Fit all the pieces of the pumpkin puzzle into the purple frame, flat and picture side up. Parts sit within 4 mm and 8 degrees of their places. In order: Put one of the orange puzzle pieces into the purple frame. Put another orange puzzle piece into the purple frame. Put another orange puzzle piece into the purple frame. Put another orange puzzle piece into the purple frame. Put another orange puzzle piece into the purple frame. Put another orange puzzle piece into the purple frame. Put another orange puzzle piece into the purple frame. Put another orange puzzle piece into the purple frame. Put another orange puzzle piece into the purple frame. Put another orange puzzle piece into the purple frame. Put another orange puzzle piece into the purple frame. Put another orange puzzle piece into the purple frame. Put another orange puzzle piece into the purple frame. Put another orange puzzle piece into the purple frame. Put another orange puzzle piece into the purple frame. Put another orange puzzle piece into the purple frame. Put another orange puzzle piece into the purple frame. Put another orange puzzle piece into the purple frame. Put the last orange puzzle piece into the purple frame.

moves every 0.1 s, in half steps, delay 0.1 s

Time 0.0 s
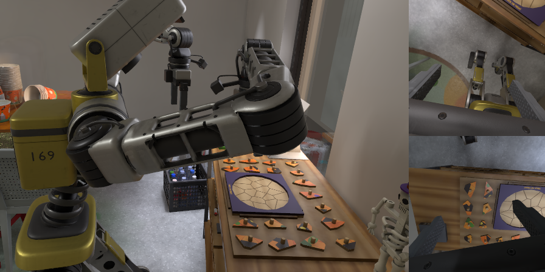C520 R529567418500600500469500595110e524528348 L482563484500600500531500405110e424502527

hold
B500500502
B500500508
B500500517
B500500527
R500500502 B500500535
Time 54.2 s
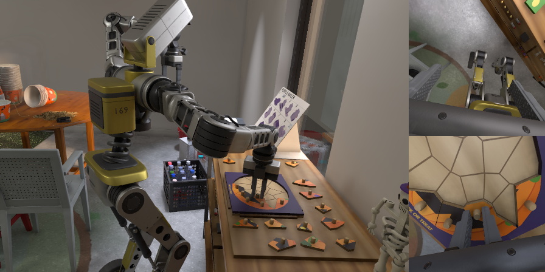C520 R552629463500600500594501466018e509558408 L465563593500600500561500421110e396501615

R491464480500504500500e467510487
R482486459498510500500
R470498429498516500500
R459500405500520500500e390506476
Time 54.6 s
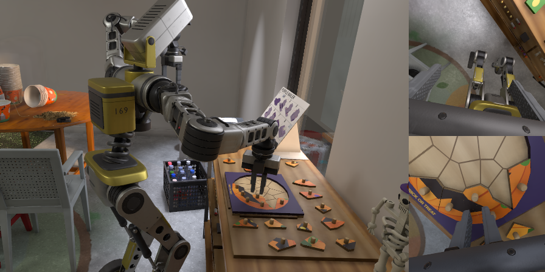C520 R549623457500600500592500462018e502559405 L465563593500600500561500421110e396502615

R455500394500524500500e381506483
R456502399500524500500e394504495
R465506420500518500500
R476508444500512500500
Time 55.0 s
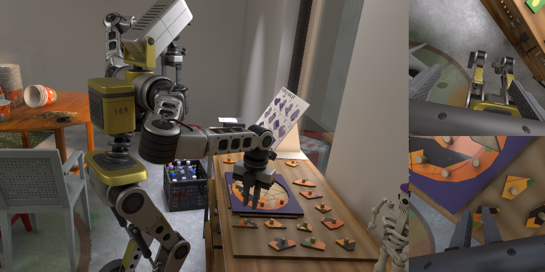C520 R540623436500600500585500447018e478560402 L465563593500600500561500420110e396502615

R488506470
hold
R500502500
R500500500500502500500
hold
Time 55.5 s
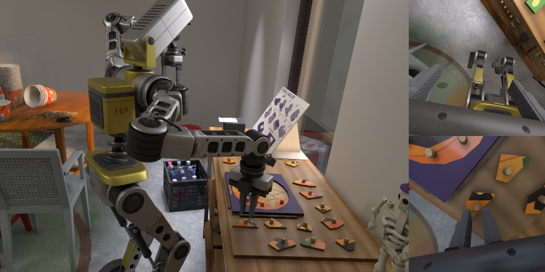C520 R537624430500600500583500444018e471560402 L465563593500600500561500421110e396502615

R500502500500500500512
R500518500
R500532500
R500532500e506510501
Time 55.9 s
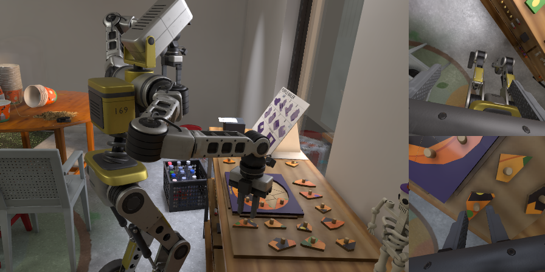C520 R537625430500600500582500443030e472560402 L465563593500600500561500421110e396502615

R500524500e502510500
R500516502e504504501
R500510500e504502501
R500506500
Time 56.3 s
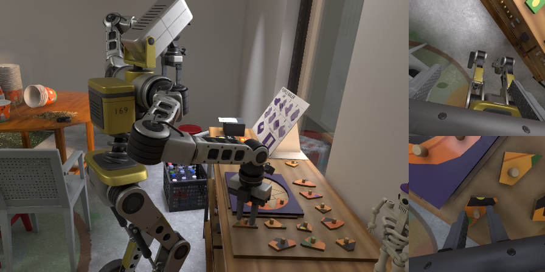C520 R537631430500600500582500443030e472561402 L465563593500600500561500421110e396502615

hold
hold
hold
R500500500500500500470
hold
